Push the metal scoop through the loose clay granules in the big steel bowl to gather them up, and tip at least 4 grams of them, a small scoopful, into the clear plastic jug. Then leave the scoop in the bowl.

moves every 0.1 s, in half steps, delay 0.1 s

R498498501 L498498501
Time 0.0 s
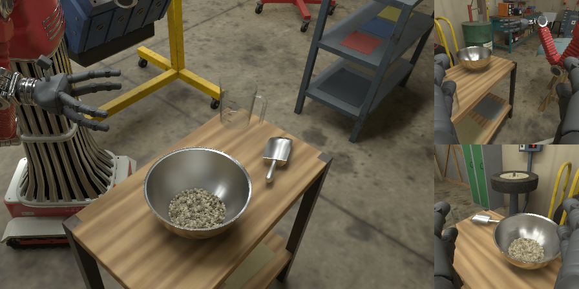C544 R447628416600507501501500400126t518426647i518574647m482574647r482426647e355689453 L470616563482507402402500518126t518574647i518426647m482426647r482574647e415659635

R507500500504500502500t500504500i500496500m500496500r500504500
R520502502510500508500t500507500i500493500m500493500r500507500
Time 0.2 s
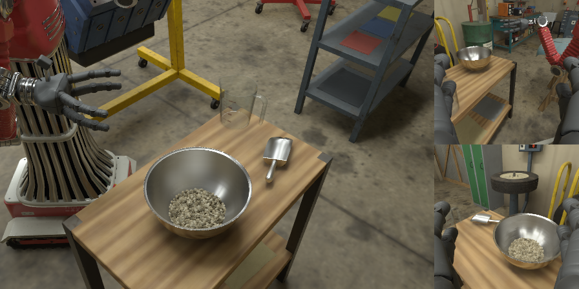C544 R448628416600508501501501400126t518427647i518573647m482573647r482427647e355689453 L470616564482507402402500518126t518574647i518426647m482426647r482574647e415659635

R537506504517502518500t500510500i500490500m500490500r500510500
R554510505524502525500t500510500i500490500m500490500r500510500
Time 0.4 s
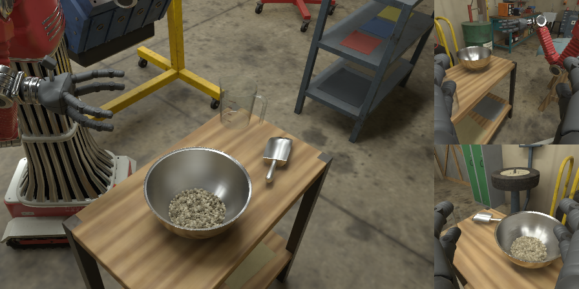C544 R450629416599511501500505400121t518432647i518568647m482568647r482432647e356688451 L470616564482507402402500518126t518574647i518426647m482426647r482574647e415659635

R567512507528504528500t500509500i500490500m500490500r500510500
R572514509532506530500t500507500i500490500m500490500r500510500e565470448
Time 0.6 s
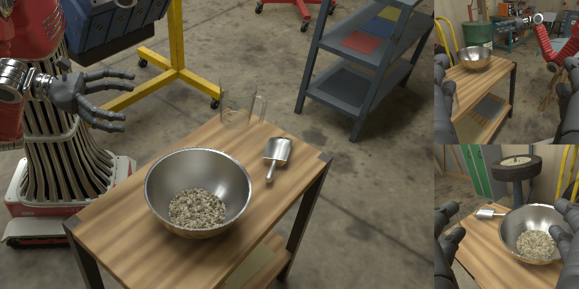C544 R458631417597523502498517401105t518440647i518560647m482560647r482440647e363685443 L470616564482507402402500518126t518574647i518426647m482426647r482574647e415659635

R576514511533508532500t500505500i500489500m500489500r500511500e575468454
R578514510532510530500t500505500i500489500m500489500r500511500e577464457
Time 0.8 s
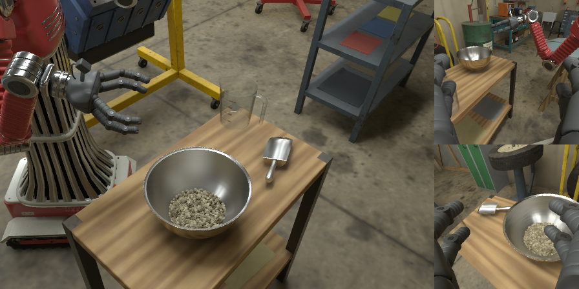C544 R466633418594533502493528404094t518444647i518554647m482554647r482446647e370681438 L470616564482507402402500518126t518574647i518426647m482426647r482574647e415659635

R580516511532514530500t500506500i500489500m500489500r500511500e577462464
R582518513532518530500t500507500i500489500m500489500r500511500e580462474 L499496498
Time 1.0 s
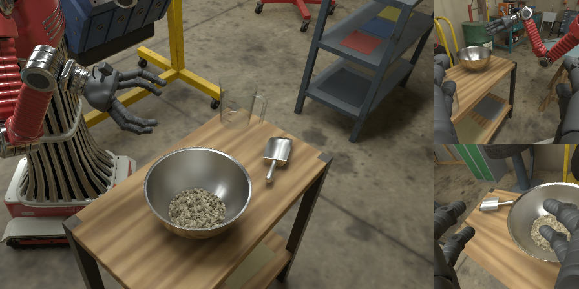C544 R475636419590543502485537408085t518447647i518547647m482547647r482453647e378677434 L470617563482507402402500518126t518574647i518426647m482426647r482574647e415659635

R584518516531522528500t500508500i500489500m500489500r500511500e583462484
R584520516528524528500t500508500i500489500m500489500r500511500e583464495
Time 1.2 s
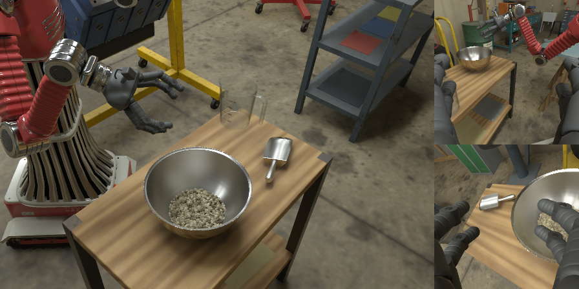C544 R484638421585553501473545415073t518452647i518541647m482541647r482459647e387673433 L470616563482507402402500518126t518574647i518426647m482426647r482574647e415659635

R584520516527526526500t500509500i500488500m500488500r500512500e572456488
R586520519527528526500t500509500i500488500m500488500r500512500e564448483
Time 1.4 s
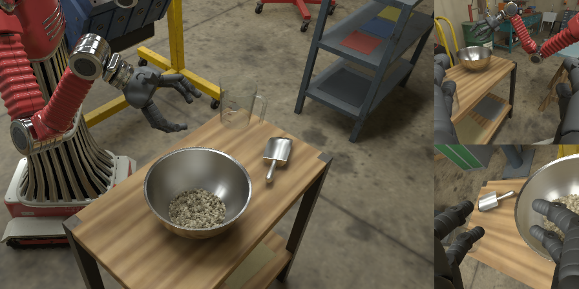C544 R492641422579561499461549422062t518457647i518534647m482534647r482466647e395669432 L470616563482507402402500518126t518574647i518426647m482426647r482574647e415659635

R584524520526532524500t500509500i500494500m500494500r500506500e558442476
R584524520525534523500t500509500i500495500m500495500r500505500e555438475
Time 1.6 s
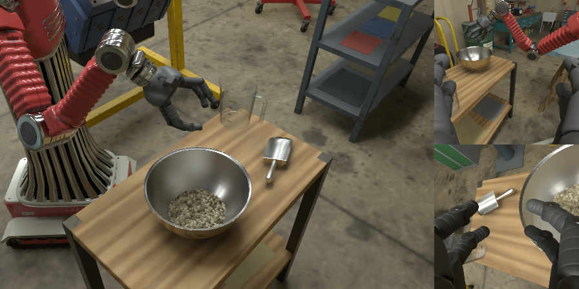C544 R499643424575567497451551429052t518461647i518529647m482529647r482471647e398666430 L470616563482507402402500518126t518574647i518426647m482426647r482574647e415659635

R584528520524536521500t500510500i500496500m500496500r500504500e556436481
R582528521524538518500t500504499i500498499m500498499r500502499e560436495
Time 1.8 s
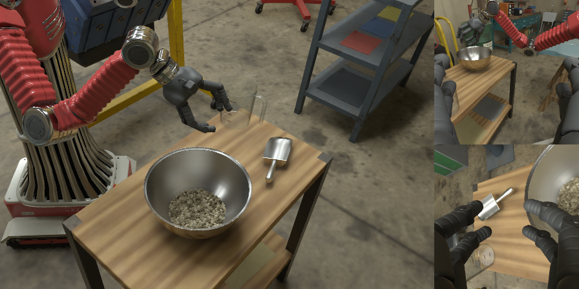C544 R508646425568573494438552441045t518467647i518527647m482527647r482473647e405659428 L470616563482507402402500518126t518574647i518426647m482426647r482574647e415659635

R581530524522540515500t500511497i500483495m500483495r500517495e563440509
R582532526521542513500t500502500i500499500m500499500r500501500e565442520
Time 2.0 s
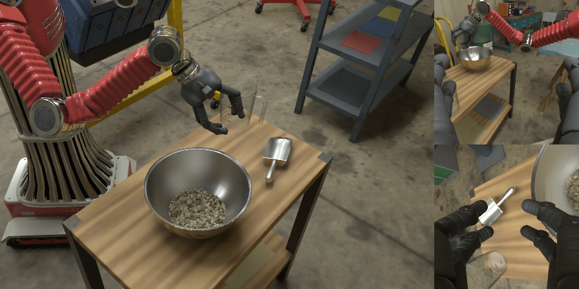C544 R518651428560579490425552459035t518472646i518523646m482523646r482477646e415649428 L470616563482507402402500518126t518574647i518426647m482426647r482574647e415659635

R580538525519542509500t500501500i500499500m500499500r500501500e565450532
R578538526520542507500t500500501i500507502m500507502r500493502e562456543
